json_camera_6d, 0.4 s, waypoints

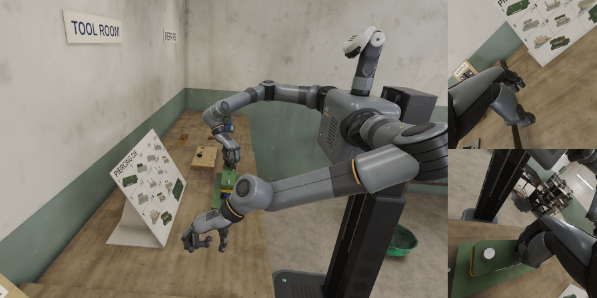R 28 61 1155, -6 94 34, 76 26 -60, 17, tips 16 29 124, 25 62 125, 6 64 124, -13 40 64. L -47 266 715, -6 92 38, 100 8 -3, 65, tips 17 -6 123, 27 -87 125, 6 -87 125, -13 -40 66. Base. Camera 633, 6 -92 -38
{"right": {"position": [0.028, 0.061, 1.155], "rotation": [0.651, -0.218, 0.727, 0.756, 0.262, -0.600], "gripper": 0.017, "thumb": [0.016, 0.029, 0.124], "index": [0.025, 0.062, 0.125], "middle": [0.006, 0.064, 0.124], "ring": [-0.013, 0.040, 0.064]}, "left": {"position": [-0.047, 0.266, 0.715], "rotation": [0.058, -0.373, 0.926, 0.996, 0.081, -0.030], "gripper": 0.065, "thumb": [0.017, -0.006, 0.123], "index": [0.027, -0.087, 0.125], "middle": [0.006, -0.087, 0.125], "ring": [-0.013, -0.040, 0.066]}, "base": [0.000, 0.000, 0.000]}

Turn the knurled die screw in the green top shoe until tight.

{"right": {"position": [0.029, 0.062, 1.153], "rotation": [0.988, 0.008, 0.152, 0.140, 0.342, -0.929], "gripper": 0.002, "thumb": [0.022, 0.068, 0.105], "index": [0.023, 0.042, 0.117], "middle": [0.006, 0.044, 0.115], "ring": [-0.013, 0.040, 0.059]}, "left": {"position": [-0.047, 0.266, 0.715], "rotation": [0.058, -0.373, 0.926, 0.996, 0.082, -0.030], "gripper": 0.065, "thumb": [0.017, -0.006, 0.123], "index": [0.027, -0.087, 0.125], "middle": [0.006, -0.088, 0.124], "ring": [-0.013, -0.040, 0.066]}, "base": [0.000, 0.000, 0.000]}
